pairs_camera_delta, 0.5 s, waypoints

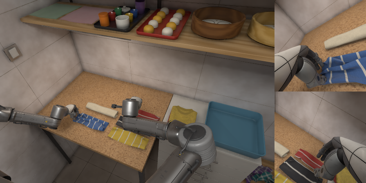R -26 113 1000, -6 61 79, 31 -74 60, 32, tips 15 26 134, 25 75 135, 6 74 135, -11 43 71. L -456 183 1244, 5 69 73, 3 73 -69, 26, tips 15 -30 134, 25 -72 135, 6 -72 135, -11 -43 72. Base. Camera 1806, -5 -72 -69

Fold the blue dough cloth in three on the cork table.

R: position x=+0 y=+0 z=+0 grip=+1 thumb thumb_x=+0 thumb_y=+0 thumb_z=+0 index index_x=+0 index_y=+0 index_z=+0 middle middle_x=+0 middle_y=+1 middle_z=+0 ring ring_x=+0 ring_y=+0 ring_z=-1 | L: position x=+1 y=+6 z=+6 rotation rx=+0.1 ry=+0.0 rz=-0.1 grip=+1 thumb thumb_x=+0 thumb_y=+1 thumb_z=+0 index index_x=+0 index_y=+1 index_z=+0 middle middle_x=+0 middle_y=+0 middle_z=+0 ring ring_x=+0 ring_y=+0 ring_z=+0 | base forward=+0 left=+0 turn_left=+0.0
